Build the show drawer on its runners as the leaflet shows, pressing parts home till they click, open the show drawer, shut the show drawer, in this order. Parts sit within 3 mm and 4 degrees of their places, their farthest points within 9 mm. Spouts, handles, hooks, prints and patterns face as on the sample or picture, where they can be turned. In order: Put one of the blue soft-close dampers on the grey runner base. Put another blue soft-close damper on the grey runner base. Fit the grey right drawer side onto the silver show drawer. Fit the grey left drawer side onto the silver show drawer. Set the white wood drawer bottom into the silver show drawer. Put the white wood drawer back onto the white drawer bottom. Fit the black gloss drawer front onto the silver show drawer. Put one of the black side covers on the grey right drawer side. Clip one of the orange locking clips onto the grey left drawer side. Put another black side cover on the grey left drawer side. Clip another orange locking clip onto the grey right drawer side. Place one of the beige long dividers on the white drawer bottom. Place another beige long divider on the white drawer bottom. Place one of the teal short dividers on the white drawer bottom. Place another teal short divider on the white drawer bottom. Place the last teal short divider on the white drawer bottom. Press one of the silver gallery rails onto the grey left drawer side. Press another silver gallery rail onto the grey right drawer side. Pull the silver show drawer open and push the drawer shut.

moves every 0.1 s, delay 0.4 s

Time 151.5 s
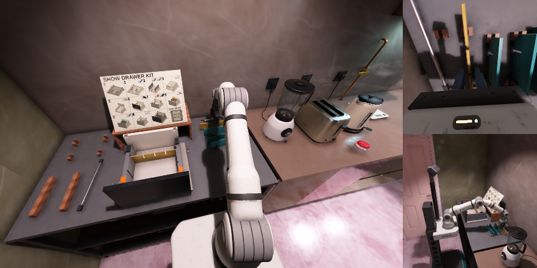C545 R525672449500600501523501403022e529571365

hold
hold
hold
hold
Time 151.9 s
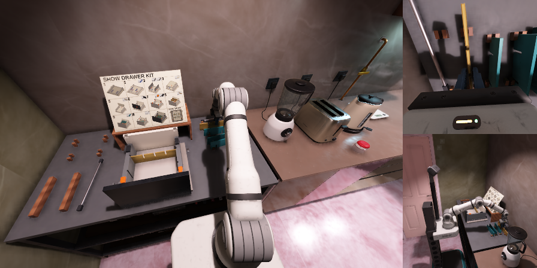C545 R525672449500600501523501403006e529571365

hold
R500492500
R500482499
R500469495500499500500
R498460489500497500500
R493455475499495501500
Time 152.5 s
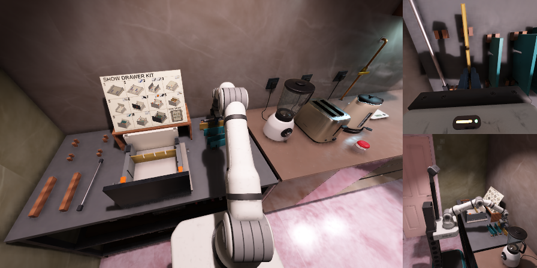C545 R525670449500600501523501403005e529571365

R488455461499494501500
R483460452499493501500
R478466448498494502500
R473472448498495502500
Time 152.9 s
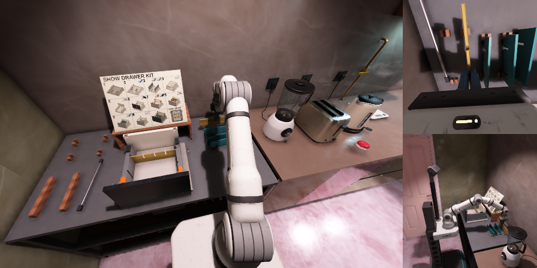C545 R523654442499600500528501404005e528559358

R469475448499496501500
R466478447499497501500
R463482448
R461485450
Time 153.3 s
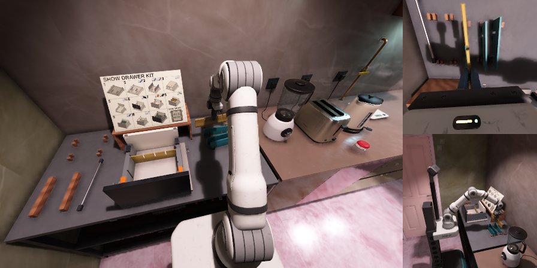C545 R515641423497600499535500406005e525539341

R458488452499501500500
R456490453499502500500
R454492453499502500500
R453494455499503500500
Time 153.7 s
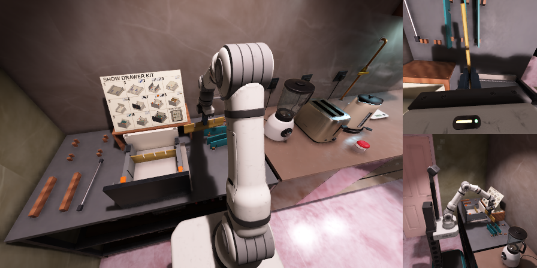C545 R500633401496600499538500407005e520526323

R452496456499504500500
R451498457500504500500
R450499458500505500500
R450502459500505499500
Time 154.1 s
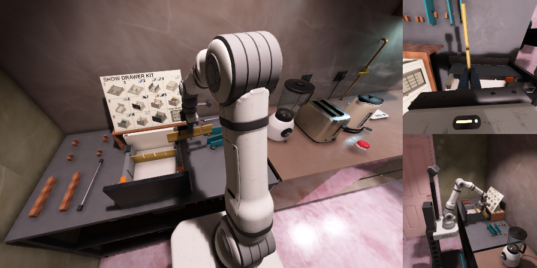C545 R481629381497600498535500406005e516521310

R450506460500505499500
R452511461501504499500
R458515465501504499500
R472517476
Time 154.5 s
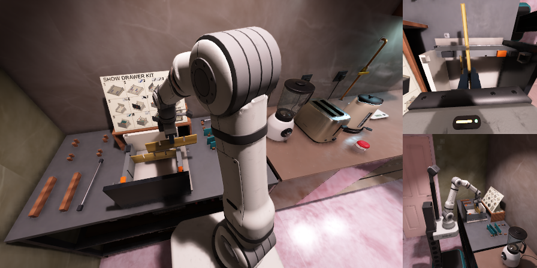C545 R461629363498600499528500404005e510519302

R486516488500501500500
R496510496
hold
R499500500
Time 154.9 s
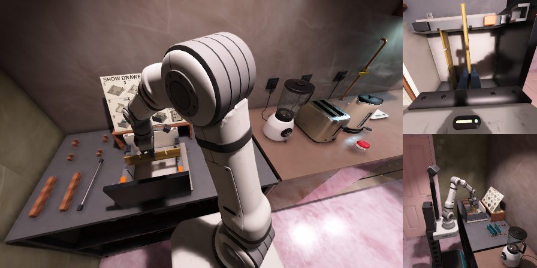C545 R444635349500600501523501403005e502521300

hold
R500500500
hold
R500501500
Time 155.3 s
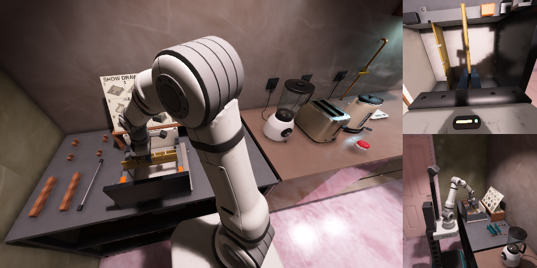C545 R443637348500600501523501403005e501521300

R500504500501500500500
R500509500
R500514500501500501500
R500513500
hold
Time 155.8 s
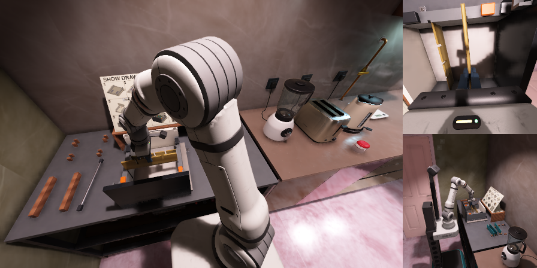C545 R443638348500600501523501403005e500521300

R500500500500500500500
hold
hold
R500507500
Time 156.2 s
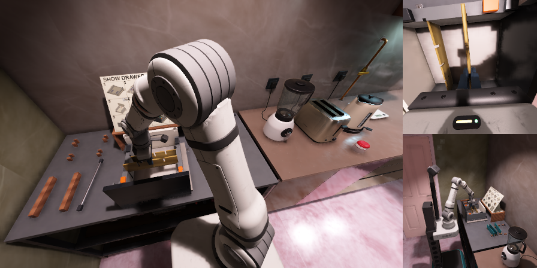C545 R443643347499600502523502403005e498523302

R500515500
R500523500
R500527500
R500526500
R500522500
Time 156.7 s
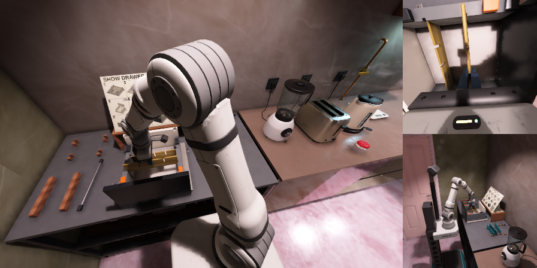C545 R443646348499600502523502403005e497523303

R501515500
R501510500
R500505500
hold
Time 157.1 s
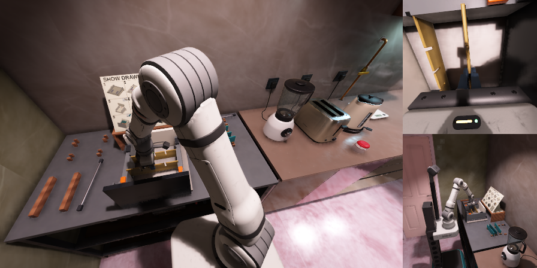C545 R443655347499600502523502403005e491527307

hold
R500501500
R500500500500500500510
hold
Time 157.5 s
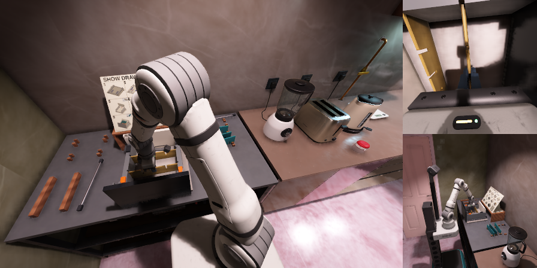C545 R443659348499600502523502403005e490528308

hold
R500499500
R500497500
R500489500
R501479500
R505471503
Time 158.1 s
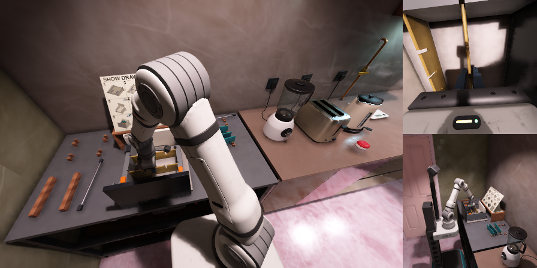C545 R443659348499600502523502403015e490528308

R512467509500500500507
R526472521500499500500
R540480532500498500500
R549490538500498499500
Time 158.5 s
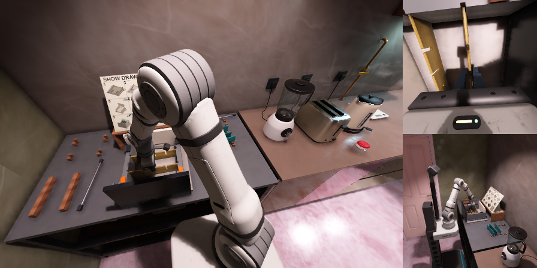C545 R444652348499600502523502403015e495525305

R551496540501498499500
R551500540501498499500
R551503540501498500500
R551505541500498500500
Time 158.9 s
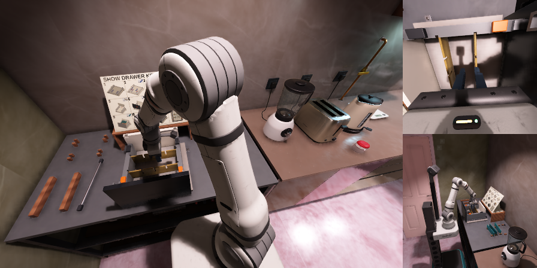C545 R459642360499600502525502403022e505521305

R550507540500498499500
R550509540500498499500
R551511539500498499500
R551512540500498499500
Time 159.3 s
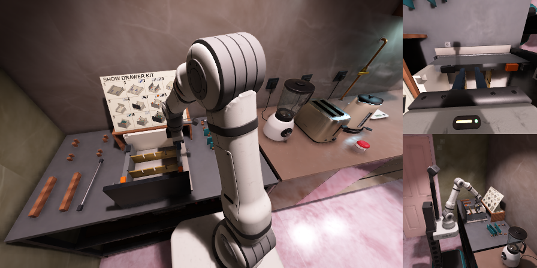C545 R478642376499600502528503404022e513522313

R550513540500498499500
R550515539500498499500
R549517538500497499500
R546521535
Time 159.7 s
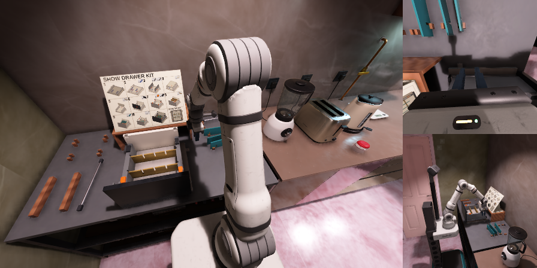C545 R499646393499600501530502405022e519527325

R540524531500498500500
R526524520
R512519510501499499500
R503510503501499499500
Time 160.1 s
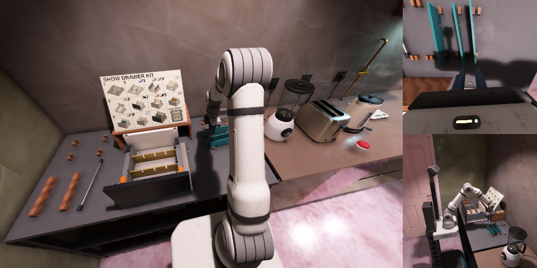C545 R522654411500600500534501406022e527536338

hold
hold
R500500500
hold
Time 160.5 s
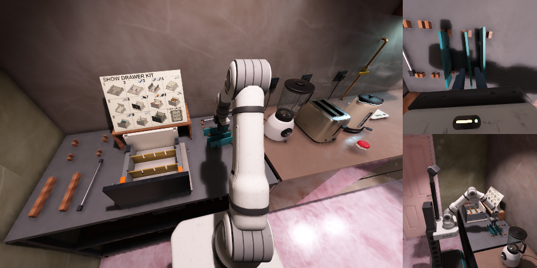C545 R529661417500600500536500407022e531542345

hold
R500506499
R500512499
R500518500
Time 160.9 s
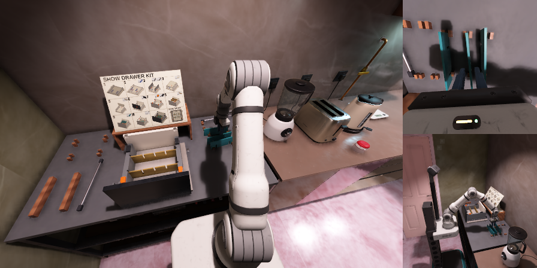C545 R530662417500600501536501407022e531542345

R500521500
R500519500
R500512500
R500506500
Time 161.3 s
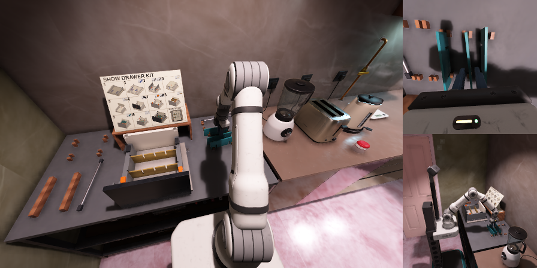C545 R529666417500600501536501407022e531544347

hold
hold
R500499500500499500478
hold
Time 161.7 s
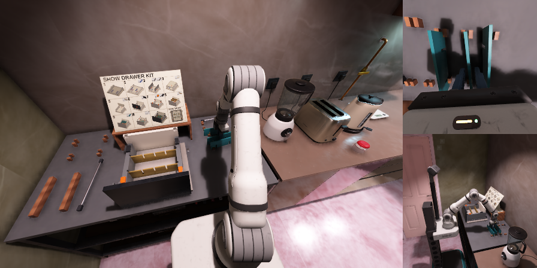C545 R529672417500600501536501407022e531547350

hold
hold
hold
hold
R500500500
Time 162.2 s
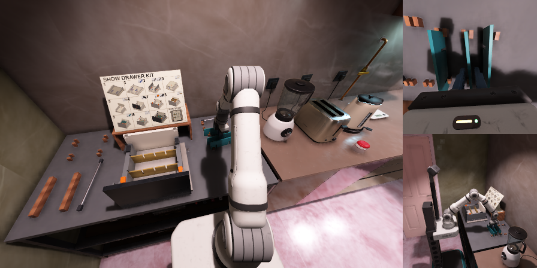C545 R529672417500600501537501407012e531547350

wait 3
R500493500
R499483499
R496471498501498500500
R491463494501495500500
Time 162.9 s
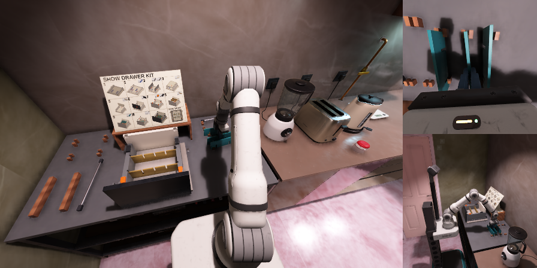C545 R529672417500600501536501407005e531547350

R478458487501489500500
R466457480501483499500
R458460474501481499500
R456463471501480499500
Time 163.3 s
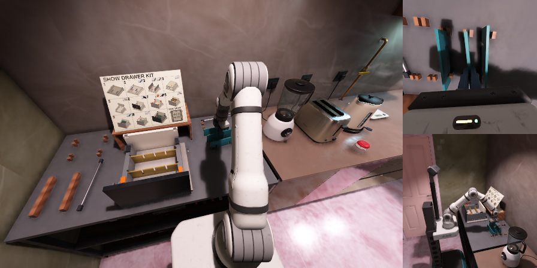C545 R528661416500600502539501408005e530541344

R456466470501479499500
R455467470501479499500
R454469469501480500500
R453471468501480500500
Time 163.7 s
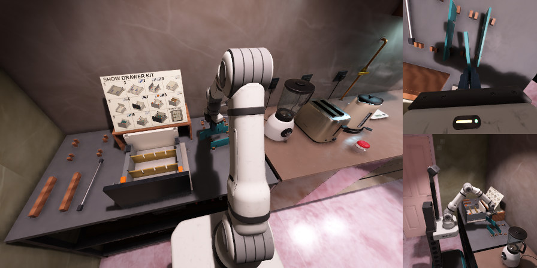C545 R509642404501600504565503424005e523529329

R452473467500480499500
R451476466500479499500
R450479466500479499500
R449483466499478499500
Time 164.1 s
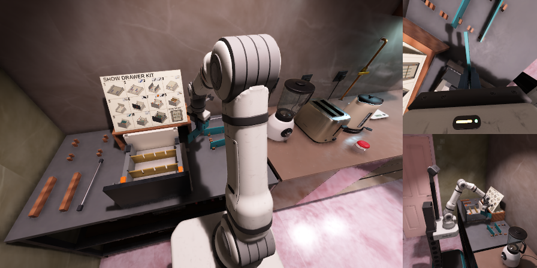C545 R492631392501600506583503444005e518522314

R448489466498477499500
R446497467498476500500
R447509468497475500500
R450521471496476500500
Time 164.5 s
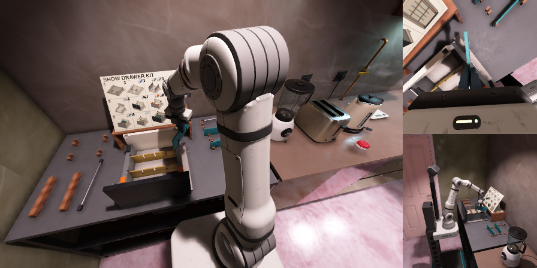C545 R471622377501600507596501473005e514519303

R459535479497480500500
R471543487497485501500
R484538493498492501500
R494526498499497501500
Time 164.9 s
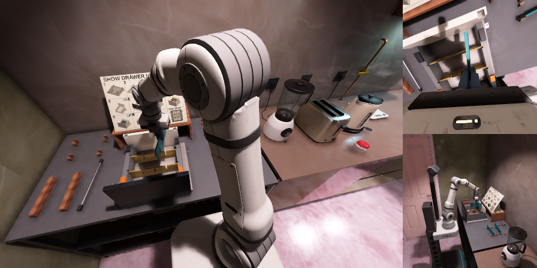C545 R449625363501600503600499509005e505520302

R499512499
hold
hold
R500502500
